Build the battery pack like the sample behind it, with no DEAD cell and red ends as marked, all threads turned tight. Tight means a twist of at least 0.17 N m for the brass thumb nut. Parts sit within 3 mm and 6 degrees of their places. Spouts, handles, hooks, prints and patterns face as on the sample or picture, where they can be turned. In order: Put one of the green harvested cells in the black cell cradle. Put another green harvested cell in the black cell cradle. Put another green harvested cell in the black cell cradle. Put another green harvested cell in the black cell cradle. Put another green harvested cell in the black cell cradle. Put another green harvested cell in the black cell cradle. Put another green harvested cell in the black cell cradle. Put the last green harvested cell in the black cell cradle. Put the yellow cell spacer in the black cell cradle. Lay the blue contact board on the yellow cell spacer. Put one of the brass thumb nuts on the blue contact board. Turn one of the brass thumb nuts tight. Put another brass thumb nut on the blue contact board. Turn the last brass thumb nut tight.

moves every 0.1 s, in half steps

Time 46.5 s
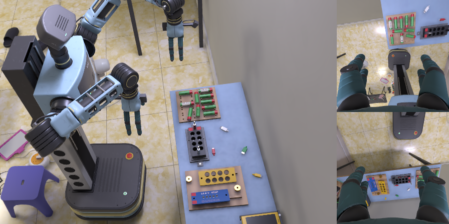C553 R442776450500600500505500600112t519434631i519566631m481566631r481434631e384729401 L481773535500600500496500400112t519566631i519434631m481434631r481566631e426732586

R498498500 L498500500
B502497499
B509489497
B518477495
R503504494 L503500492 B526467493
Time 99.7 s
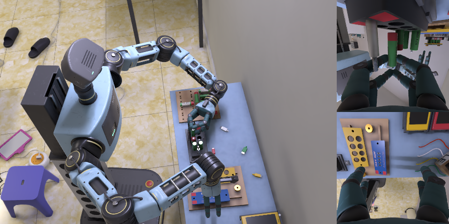C553 R505816388500600500507500400112t519434631i519566631m481566631r481434631e438758350 L493827469446509416584500446012t519513630i519485630m481495630r481505630e465798559

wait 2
L498500500t500488495i500521490m500520488r500480488
L498504500498500502500t500490497i500517493m500517491r500484491
L498508500t500492497i500515494m500514492r500486492
L498510500t500493498i500513496m500512494r500488494
L498512500t500493498i500511496m500511494r500489495
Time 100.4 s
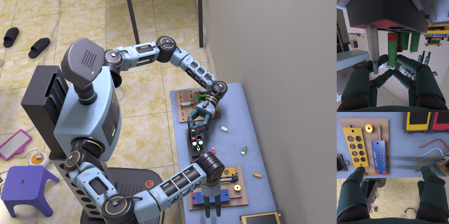C553 R505816388500600500507500400112t519434631i519566631m481566631r481434631e438758350 L494829469446507416584501446013t519514630i519485630m481495630r481506630e465798559

L498512498t500494498i500510496m500510495r500490495
L498514498i500510496r500491495
L498514500t500495498i500509497m500509496r500491496
L498512500502500500500r500492496
L498510498508500497500
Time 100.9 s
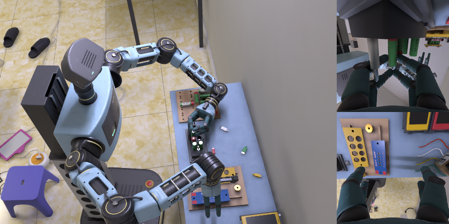C553 R505816388500600500507500400112t519434631i519566631m481566631r481434631e438758350 L494831469446507416584501446013t519514630i519484630m481495630r481506630e465800558

L498508498509500494500i500508497m500508496
hold
hold
hold
hold
Lt500498499i500504498m500504498r500496498
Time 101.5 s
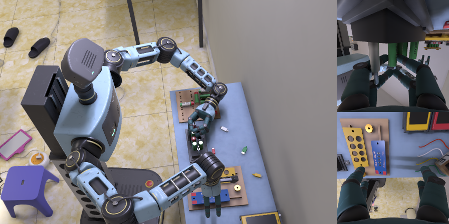C553 R505816388500600500507500400112t519434631i519566631m481566631r481434631e438758350 L494833469446512416584501446014t519514630i519484630m481494630r481506630e465799558

Lt500501500i500501500m500500501r500501500
Lt500502500i500498500m500498500r500502500
Lt500502500i500497500m500497500r500502500
hold
Lt500501500r500501500
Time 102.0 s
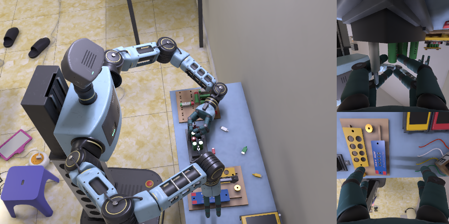C553 R505816388500600500507500400112t519434631i519566631m481566631r481434631e438758350 L494833469447512416584501446019t519516630i519481630m481492631r481509630e465799558

Lt500499500i500501500m500493500r500507500
Li500503500m500493500
Lt500500501m500493500r500507500
Li500502501
hold
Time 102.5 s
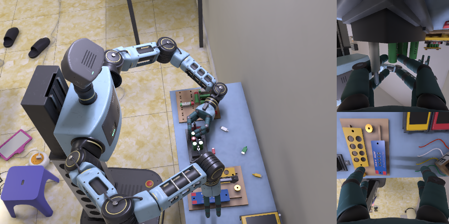C553 R505816388500600500507500400112t519434631i519566631m481566631r481434631e438758350 L494833469447512416584501446017t519517631i519483631m481484631r481516630e465799558

hold
L498492502504496501500
L499484504509490506500
L502470510518480511500
L506460519528470517500
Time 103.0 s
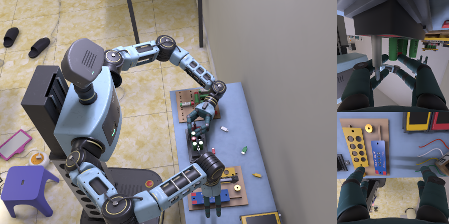C553 R506816388500600500507500400112t519434631i519566631m481566631r481434631e438758350 L494831469450514415586506450017t519517631i519483631m481484631r481517630e464797560

L510452535538458521500
L517452548545450526500
L523458559550446529500r500500501
L526468566550444531500
L529478572550444531500
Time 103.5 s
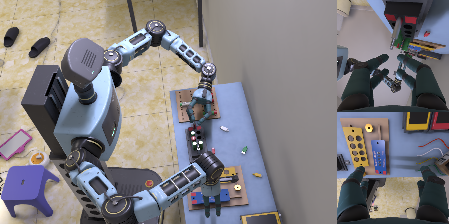C553 R505816388500600500507500400112t519434631i519566631m481566631r481434631e438758350 L498823478474535410594531485017t519517631i519484631m481484631r481517631e454785574

L530486574552444531500
L530494578552444531500
Re502500502 L532500577552442531500e464460523
L533508579553442533500
L533512579553442533500
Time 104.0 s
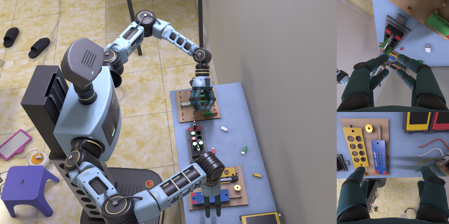C553 R505816388500600500507500400112t519434631i519566631m481566631r481434631e438758350 L505823493496562421582547533017t519517631i519484631m481484631r481517631e445777580

L533516579555442533500
L533518579554442531500
L533522579554442531500
L531526580554442531500
L530530578555442533500
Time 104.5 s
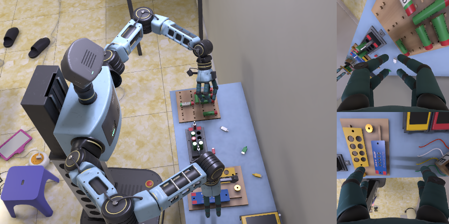C553 R505816388500600500507500400112t519434631i519566631m481566631r481434631e438758350 L512828509506585448551542575017t519517631i519484631m481483631r481517631e445773580

L530534578557442532500
L530540576557444532500
L527544572556444530500e557478457
L522546565552448529500e558480453
L518544554545454524500
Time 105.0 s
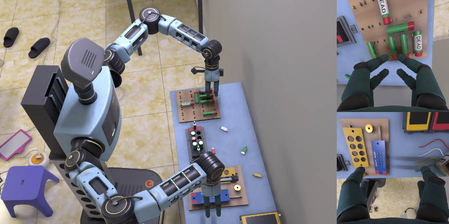C553 R505816388500600500507500400112t519434631i519566631m481566631r481434631e438758350 L517836525499598483511517598017t519517631i519484631m481483631r481517631e454770574

L513538538536464520500
L509530525527474513500
L503518514
L499510506509492504500
hold
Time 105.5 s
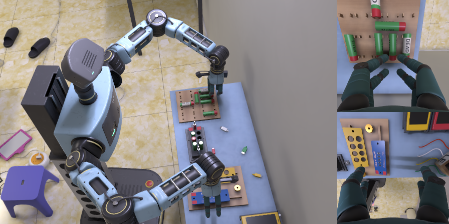C553 R505816388500600500507500400112t519434631i519566631m481566631r481434631e438758350 L519841530491600499493500600017t519517631i519484631m481483631r481517631e460769569

hold
hold
L498498500
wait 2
L498510498
L497524496498500498500
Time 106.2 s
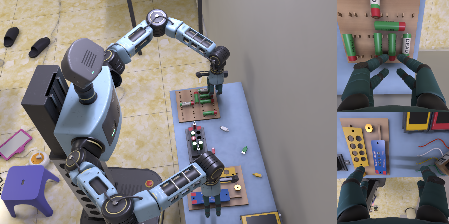C553 R505816388500600500507500400112t519434631i519566631m481566631r481434631e438758350 L519842530490600500492500600017t519517631i519484631m481483631r481517631e460769568

L497536496
L497540496
L498534498
L498524498
L498514498
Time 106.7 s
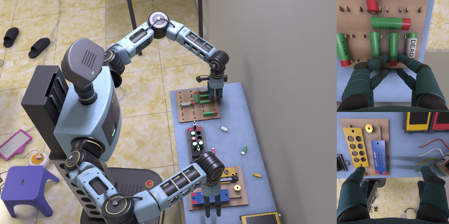C553 R505816388500600500507500400112t519434631i519566631m481566631r481434631e438758350 L519848530491600499492501600016t519516631i519484631m481483631r481517631e461771568

Li500499500
Li500498500
hold
Li500497501
Li500496501r500500499
Li500497501m500504500r500494499
Lr500494500
Li500498501r500495500
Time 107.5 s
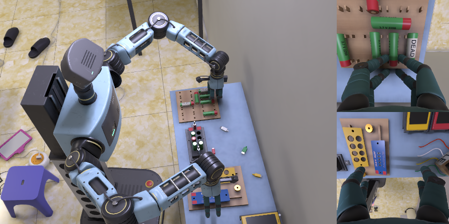C553 R505816388500600500507500400112t519434631i519566631m481566631r481434631e438758351 L519849530491600499492501600015t519516631i519485630m481486631r481513631e461771568

Lm500504500r500495500
Lm500504500r500495500
Lm500504500r500495500
Lm500504500r500495500
Lm500504500r500495500
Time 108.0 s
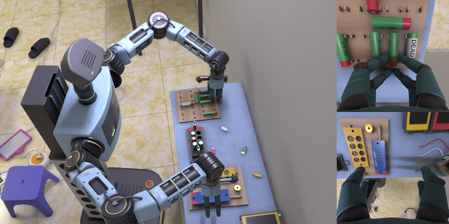C553 R505816388500600500507500400112t519434631i519566631m481566631r481434631e438758351 L519849530491600499492501600015t519516631i519485630m481491631r481507631e461771568

Lm500504500
Lm500505500
Lt500493497i500508497m500510495r500489494
Lt500486494i500519492m500519489r500479488
Lt500481491i500526486m500526482r500472481
L498498500m500525484
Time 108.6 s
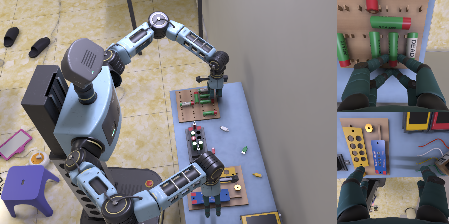C553 R505816388500600500507500400112t519434631i519566631m481566631r481434631e438758351 L519849530491600499492501600012t519515630i519486630m481494630r481505631e461771568

L498490500
L498476498498504498500t500483493
L495460497493508495500
L494444489484518491500
L493432483473526487500
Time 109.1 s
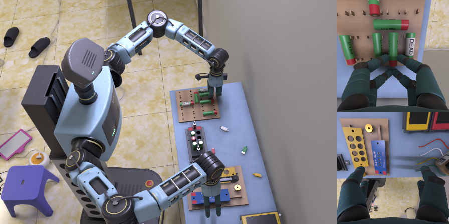C553 R506816388500600500507500400112t519434631i519566631m481566631r481434631e438758350 L519846529492600497495503600012t519514630i519486630m481494630r481504631e459770570

L488428470462538481500
L486428458455546478500
L484434446451552474500
L480442437446554473500
L479450429446556471500
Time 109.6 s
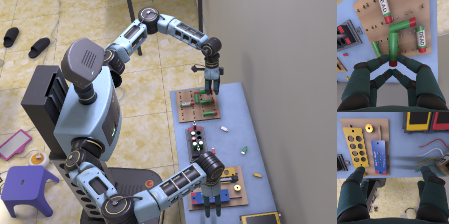C553 R505816388500600500507500400112t519434631i519566631m481566631r481434631e438758350 L517831520502595469527530591012t519514630i519486630m481494630r481504631e450771577

L478456425444556472500
L475462421444556472500
L475466421444556472500
L475472419444556472500e506514497
L475476419444556472500
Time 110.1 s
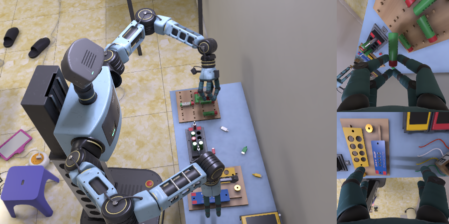C553 R505816388500600500507500400112t519434631i519566631m481566631r481434631e438758350 L513824505500577436564549559012t519514630i519486630m481494630r481504631e447775579

L475480417444556472500
L475484417444556472500
L475488417444556474500
L477492419444556474500
L477496419442554472500
